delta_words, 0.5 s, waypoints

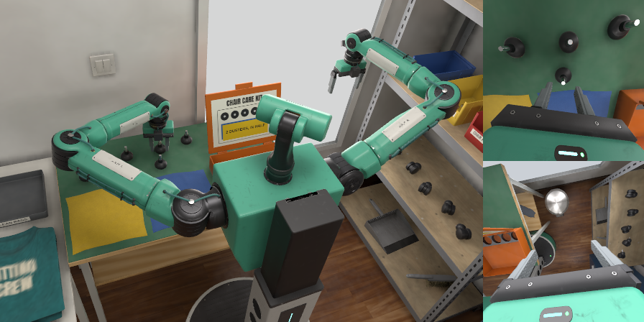R 490 978 1397, 0 100 0, 93 0 37, 110. L -215 1186 1207, 0 100 0, 99 0 12, 45. Base. Camera 2137, 6 71 70, 100 -9 0

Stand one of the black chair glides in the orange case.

R right 0 tipaway 0 L left 1 down 56 near 2 B500500500
